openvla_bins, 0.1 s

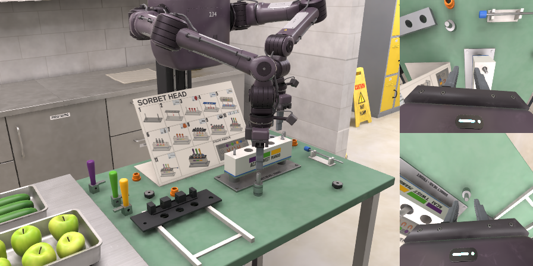R 180 89 1146, 2 94 35, -17 35 -92, 36. L 271 -29 1375, 2 94 35, 48 30 -82, 36. Base. Camera 604, -2 -93 -36

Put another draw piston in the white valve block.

128 128 128 128 128 128 83 137 126 142 128 115 123 83 128 128 128
